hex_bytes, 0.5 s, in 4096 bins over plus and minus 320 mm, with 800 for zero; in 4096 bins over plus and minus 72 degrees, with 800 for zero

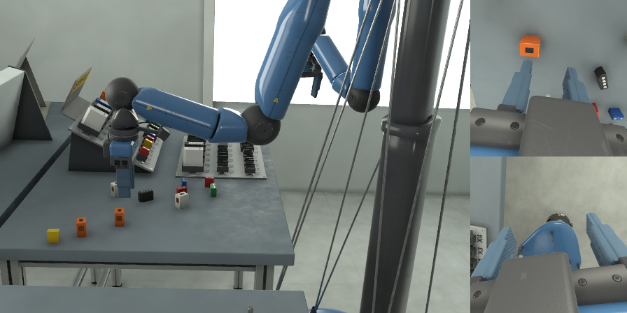R 251 445 1906, -9 98 18, 92 2 39, 94. L -236 514 1180, 0 100 0, -1 0 100, 43. Base. Camera 588, 1 34 94, 100 -4 0

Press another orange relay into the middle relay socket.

8008008008008008000008407738537F68067968BB800800800
